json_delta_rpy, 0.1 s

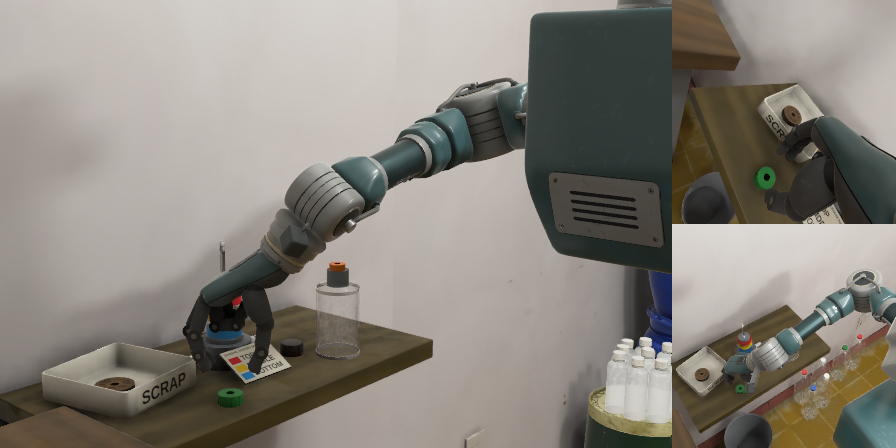R 468 178 55, 3 2 -100, 78 63 3, 42, tips 15 18 124, 23 75 125, 6 75 125, -10 40 66, -21 39 59. Base. Camera -334 798 412, 70 -69 -19, -70 -71 0

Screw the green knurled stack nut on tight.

{"arm": {"grip": 0.36, "thumb": {"thumb_x": 0.3, "thumb_y": 6.4, "thumb_z": -1.2}, "index": {"index_x": 0.0, "index_y": -3.3, "index_z": -0.9}, "middle": {"middle_x": 0.0, "middle_y": -3.4, "middle_z": -0.8}}}
